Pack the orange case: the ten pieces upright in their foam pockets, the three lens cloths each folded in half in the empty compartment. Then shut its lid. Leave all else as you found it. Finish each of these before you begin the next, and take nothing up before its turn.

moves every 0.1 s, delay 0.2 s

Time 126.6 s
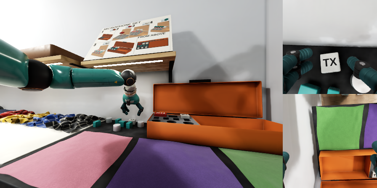C500 R599462281500600500403500526126t500425646i512574647m488574647e530433277 L489532393503578563596515478054t500536646i512465647m488465647e422490321 E515500

L500499500
hold
Lt500499500m500501500
L500502500t500495499i500503499m500504499
L500505500t500499500i500501500m500501500
L501508499i500501500
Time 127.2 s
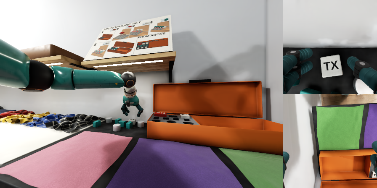C500 R599462281500600500403500526126t500425646i512574647m488574647e530433277 L489533394503578563596516477054t500536646i512465647m488465647e422490321 E515500

L501510499t500501500
L501511499
L500511499501499500500
L500509499
L500506499
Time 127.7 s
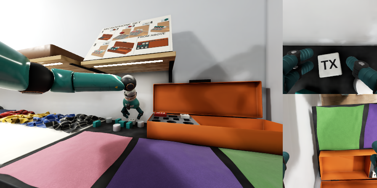C500 R599462281500600500403500526126t500425646i512574647m488574647e530433277 L489538393503578563596515477051t500535646i512466647m488466647e423493320 E515500

hold
L501501500
hold
L500500500
Lt500493500m500506500
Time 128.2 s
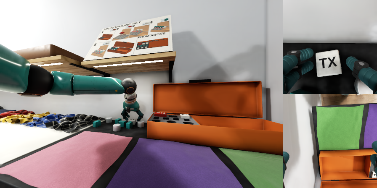C500 R599462281500600500403500526126t500425646i512574647m488574647e530433277 L489540393502577563596516478051t500535645i512466647m488466647e423494320 E515500

Lt500497502m500503501
Lt500496502m500503501
Lt500496502m500503501
Lt500494501m500503501
Lt500493500m500503501
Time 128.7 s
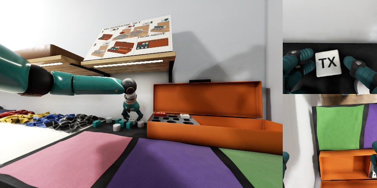C500 R599462281500600500403500526126t500425646i512574647m488574647e530433277 L489540393502577563596516478045t500530647i512466647m488470648e423494320 E515500

Lt500492499m500504501
Lt500492499m500504501
Lt500492499
Lt500492499m500506500
Lt500491498
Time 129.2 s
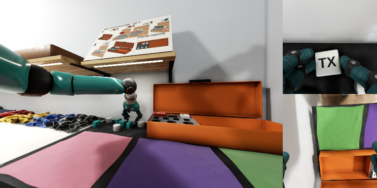C500 R599462281500600500403500526126t500425646i512574647m488574647e530433277 L489540393502577563596516478037t500522648i512466647m488470650e423494320 E515500

hold
Lm500508499
L500499500m500509498
L500492500
L500484500
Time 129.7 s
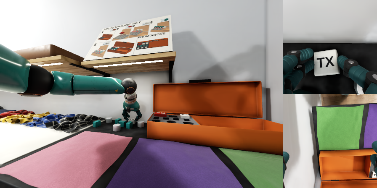C500 R599462281500600500403500526126t500425646i512574647m488574647e530433277 L489540393502577563596516478035t500520647i512466647m488468650e423494320 E515500

L500476499
L499472496500501500500
L501473487501503499500
L504478478502504499500
L506482471502504499500
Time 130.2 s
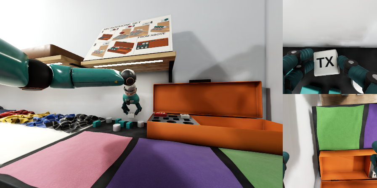C500 R599462281500600500403500526126t500425646i512574647m488574647e530433277 L489527390504577564596515476035t500520647i512466647m488468650e420488320 E515500

L510485469502504499500
L514489472502504500500
L517493478501504500500
L522495480500503500500
L526496481500503500500
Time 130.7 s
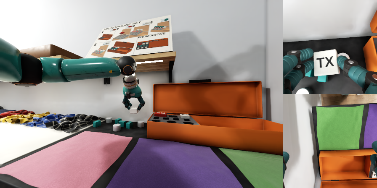C500 R599462281500600500403500526126t500425646i512574647m488574647e530433277 L496520375510574567594515469035t500520647i512466647m488468650e418486320 E515500

L529497481500503501500
L532498482500503500500
L533498484500503500500
L532499487499503500500
L535499489500502500500
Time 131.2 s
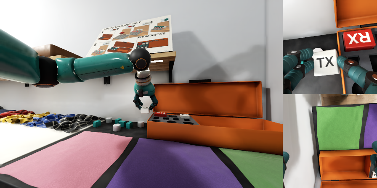C500 R599462281500600500403500526126t500425646i512574647m488574647e530433277 L512518365513574566592515464035t500520647i512466647m488468650e431487323 E515500

L536500491
L539501493500501500500
L539502494500501500500
L534503497
L528503502
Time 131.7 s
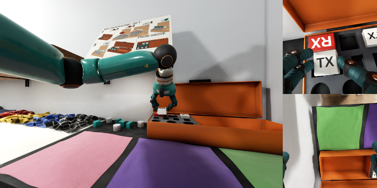C500 R599462281500600500403500526126t500425646i512574647m488574647e530433277 L533518361515574565591515462035t500520647i512466647m488468650e451487325 E515500

L520505510499500500500
L513506517
L508506520498500500500
L505506518
L503503510
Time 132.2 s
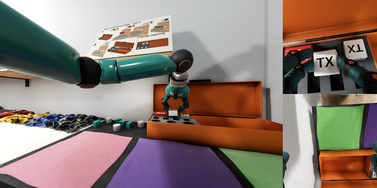C500 R599462281500600500403500526126t500425646i512574647m488574647e530433277 L543522367514576563591515462035t500520647i512466647m488468650e461487323 E515500

L501501504
hold
L500500500500500501500
hold
hold
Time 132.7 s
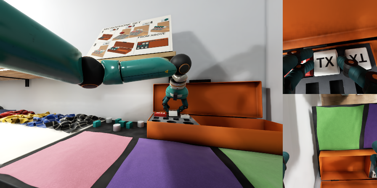C500 R599462281500600500403500526126t500425646i512574647m488574647e530433277 L544523370514576563591515461035t500520647i512466647m488468650e463487323 E515500

hold
L500500501500500501500
L501501502499500502500
L502502502499499502500
L501502500
L501502500500500501500
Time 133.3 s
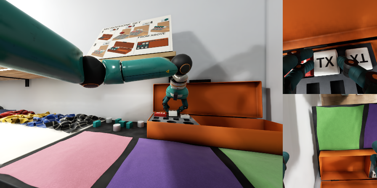C500 R599462281500600500403500526126t500425646i512574647m488574647e530433277 L544523370512577562591517461035t500520647i512466647m488468650e464486323 E515500

L500502500
L500502500
hold
hold
hold
